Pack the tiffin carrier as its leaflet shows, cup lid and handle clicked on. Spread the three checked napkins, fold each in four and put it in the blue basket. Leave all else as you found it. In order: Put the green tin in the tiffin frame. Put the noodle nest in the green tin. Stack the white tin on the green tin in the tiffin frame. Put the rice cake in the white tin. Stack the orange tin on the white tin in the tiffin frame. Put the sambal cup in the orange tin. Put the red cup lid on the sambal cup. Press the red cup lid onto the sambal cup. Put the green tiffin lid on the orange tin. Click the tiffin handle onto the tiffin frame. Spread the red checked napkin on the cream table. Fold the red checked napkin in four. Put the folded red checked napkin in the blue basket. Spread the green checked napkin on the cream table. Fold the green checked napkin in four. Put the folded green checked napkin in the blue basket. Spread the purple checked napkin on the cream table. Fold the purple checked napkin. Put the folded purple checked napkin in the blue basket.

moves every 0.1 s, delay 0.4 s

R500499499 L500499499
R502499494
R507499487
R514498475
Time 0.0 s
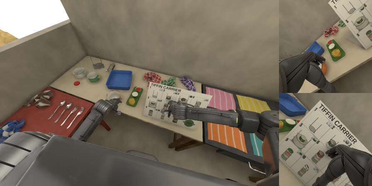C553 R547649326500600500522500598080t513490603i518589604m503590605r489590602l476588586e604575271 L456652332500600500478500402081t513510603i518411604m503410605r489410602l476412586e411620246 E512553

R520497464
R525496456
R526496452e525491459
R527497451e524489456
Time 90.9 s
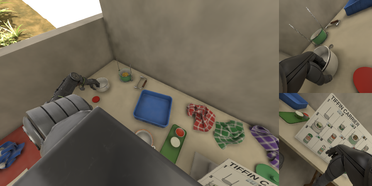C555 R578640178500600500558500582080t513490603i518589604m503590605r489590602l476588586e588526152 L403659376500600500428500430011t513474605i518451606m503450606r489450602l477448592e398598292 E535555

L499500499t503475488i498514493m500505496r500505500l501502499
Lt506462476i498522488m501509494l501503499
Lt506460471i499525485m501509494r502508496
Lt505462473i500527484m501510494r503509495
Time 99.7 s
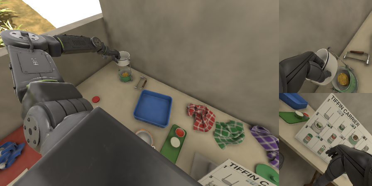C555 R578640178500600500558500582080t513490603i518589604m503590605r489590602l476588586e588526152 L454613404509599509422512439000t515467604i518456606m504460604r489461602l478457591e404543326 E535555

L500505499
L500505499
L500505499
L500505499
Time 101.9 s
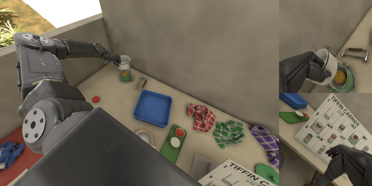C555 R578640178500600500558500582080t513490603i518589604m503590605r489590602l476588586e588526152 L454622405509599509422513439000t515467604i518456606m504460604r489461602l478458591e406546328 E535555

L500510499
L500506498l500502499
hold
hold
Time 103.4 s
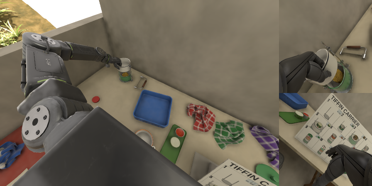C555 R578640178500600500558500582080t513490603i518589604m503590605r489590602l476588586e588526152 L454629404509599509422513439000t515467604i518456606m504460604r489461602l479458591e409547330 E535555

hold
R500501499 L500499498
L500500498
R500502499
R500502499 L499501499
R500503499 L499501499
R500503498e499503500 L500502499e500503500
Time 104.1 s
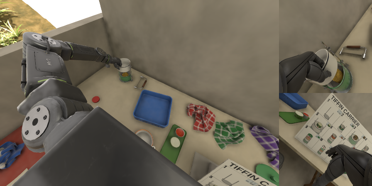C555 R578640178500600500558500582080t513490603i518589604m503590605r489590602l476588586e588526152 L454629404509599509422513439000t515467604i518456606m504460604r489461602l479458591e409547330 E535555

R500503498e499503500 L500502499e500504500
R500504499e499504500 L500503499e500504500
R499504499e500504500 L500503499e500505500
R499505499e500505500 L500503499e500504500
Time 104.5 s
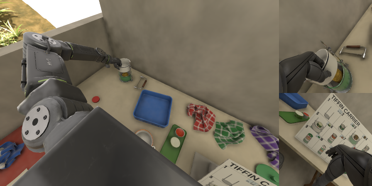C555 R578640178500600500558500582080t513490603i518589604m503590605r489590602l476588586e588527152 L454629404509599509422513439000t515467604i518456606m504460604r489461602l479458591e409547330 E535555

R500505499e500505500 L500503498e499505499
R500505499e500505500 L500503498e500505498
R500505499e500505501 L500504498e500505500
R500506499e500506500 L499505499m500506496r501505497l499501500e500507499
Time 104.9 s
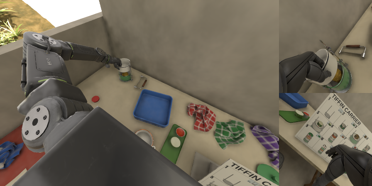C555 R578640178500600500558500582080t513490603i518589604m503590605r489590602l476588586e588527152 L454629404509599509422513439000t515467604i518456606m504460604r489461602l479458591e409547330 E535555

R500506499e500506500 L499505499e500507499
R500507499e500506500 L499505499e500507499
R500507499e500506500 L500505499r502506497l500503499e500506500
R500507499e500507500 L500505499e500506500
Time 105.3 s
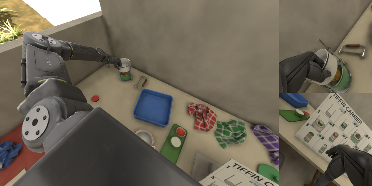C555 R578640178500600500558500582080t513490603i518589604m503590605r489590602l476588586e588527152 L454629404509599509422513439000t515467604i518456606m504460604r489461602l479458591e409547330 E535555

R500506499e500506500 L500505499e500506500
R500507499e500507500 L500505499e500506500
R499507499e500507500 L500506499e500507500
R499507499e500507500 L500506498e499507500
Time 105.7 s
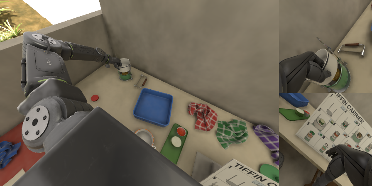C555 R578640178500600500558500582080t513490603i518589604m503590605r489590602l476588586e588527152 L454629404509599509422513439000t515467604i518456606m505460604r489461602l478458591e409547330 E535555

R500507499e500507501 L500506498e499507499
R500507499e500506501 L500505499e500507500
R500507499e500506500 L500505499l501503499e500507500
R500506498e499506500 L500505499e500506500
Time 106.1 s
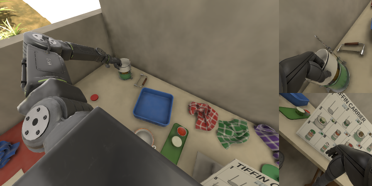C555 R578640178500600500558500582080t513490603i518589604m503590605r489590602l476588586e588527152 L454629404509599509422513439000t515467604i518456606m505460604r489462602l478458591e409548330 E535555

R500506498e500506500 L499505499e500507499
R500506499e500506500 L499505499e500507499
R500506499e500506500 L500505499e500507499
R500506499e500506500 L500504499e500505500
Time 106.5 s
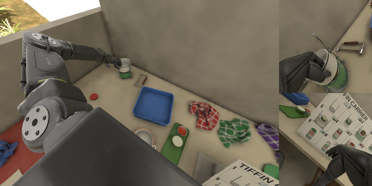C555 R578640178500600500558500582080t513490603i518589604m503590605r489590602l476588586e588526152 L454629404509599509422513439000t515467604i518456606m505460604r489462602l478458591e409547330 E535555

R500506499e500506500 L500504498e500505500
R499505499e500505500 L500504498e500505499
R499505499e500505500 L500504499e500506499
R500504499e499504500 L500503499e500505500
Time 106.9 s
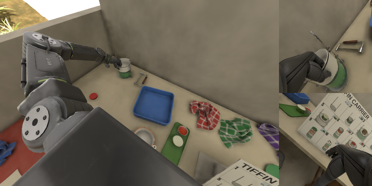C555 R578640178500600500558500582080t513490603i518589604m503590605r489590602l476588586e588526152 L454629404509599509422513439000t515467604i518456606m505460604r489462602l478458591e409547330 E535555

R500504499 L499503499e500505500
R500504499 L500502499e500503499
L500503498e500504500
R500499499e500499500 L500499499e500499500
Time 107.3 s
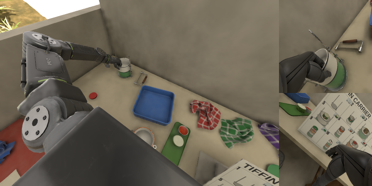C555 R577640178500600500558500582080t513490603i518589604m503590605r489590602l476588586e588526152 L454629404509599509422513439000t515467604i518456606m505460604r489462602l478458591e409547330 E535555

hold
hold
hold
hold
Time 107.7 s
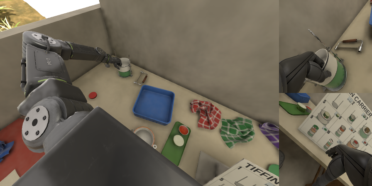C555 R578640178500600500558500582080t513490603i518589604m503590605r489590602l476588586e588526152 L454628404509599509422513439000t515467604i518456606m505460604r489462602l478458591e409547331 E535555

Lt498473486i498519491m499504498r501504498l501502499
Lt498493498i500505499m500501500r500501500l500501500
Lt500501500i500499500m500499500r500499500l500499500
Lt499501500i500499500m500498500r500498500l500498500
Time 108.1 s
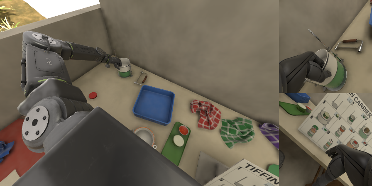C555 R578640178500600500558500582080t513490603i518589604m503590605r489590602l476588586e588526152 L454629404509599509422513439000t515467604i518456606m505460604r489462602l478459591e409547330 E535555

Lt499501500i500498500m501498500r500497500l500499499
Lt499501499i500495500m501497500r500497500l499497500
Lt499505499i500490499m501492500r500491500l499491500
Lt497512499i500484498m500486501r500482501l499488501
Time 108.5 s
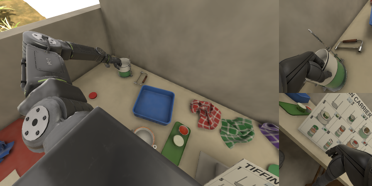C555 R578640178500600500558500582080t513490603i518589604m503590605r489590602l476588586e588526152 L454628404509599509422513439000t516470605i518454606m505459604r489461602l479458591e409547330 E535555

Lt497513500i500485497m499485501r500486500l499487501
Lt498507501i500491499r501491500l500490501
Li500498500m498494500r501494499l499492500
hold
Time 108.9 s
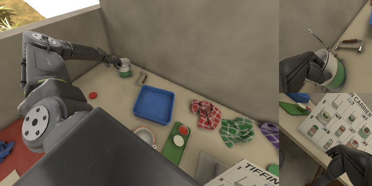C555 R578640178500600500558500582080t513490603i518589604m503590605r489590602l476588586e588526152 L454629404509599509422513439009t515473604i518450607m506453604r489455602l478452591e409547330 E535555

Lr500497500
Ll500499500
hold
hold
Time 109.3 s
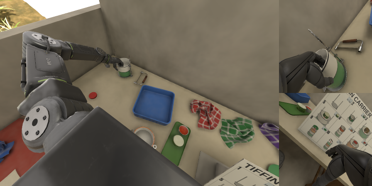C555 R578640178500600500558500582080t513490603i518589604m503590605r489590602l476588586e588526152 L454629404509599509422513439031t513483605i518438605m504440605r490441602l477439592e409547330 E535555

R500499500 L500498499
R500494500e500494500 L500493499e500494500
R500485500e500485500 L500485499e500485500
R500476499e500476500 L499475499e500477500
R500470499e499469500 L499469499e500471500
R499468499e498467500 L499467499e499469499
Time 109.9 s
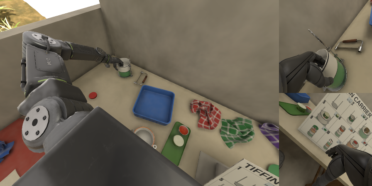C555 R578640178500600500558500582080t513490603i518589604m503590605r489590602l476588586e588526152 L454628404509599509422513439031t513482605i518439605m503439605r490439602l477437592e409547330 E535555

R499470499e499470500 L500470499e500471500
R500477499e502478500 L500476500e501476501
R500487499
hold
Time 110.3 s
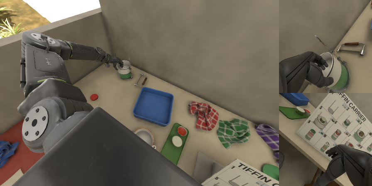C555 R578639178500600500558500582080t513490603i518589604m503590605r489590602l476588586e587525152 L454628404509599509422513439031t513482605i518439605m503439605r490439602l477437592e409546330 E535555

hold
hold
hold
hold
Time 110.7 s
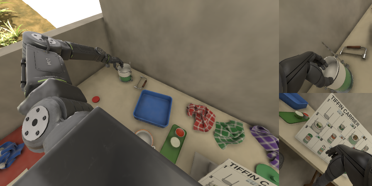C555 R578640178500600500558500582080t513490603i518589604m503590605r489590602l476588586e588526152 L454629404509599509422513439031t513482605i518439605m503439605r490439602l477437592e409547330 E535555

L500497497500501500500
L499494491498502498500
L497490483497504497500e484502488
L494487474495506495500e475507480
L493484464493509495500e468513472
L493485456492510496500e466521466
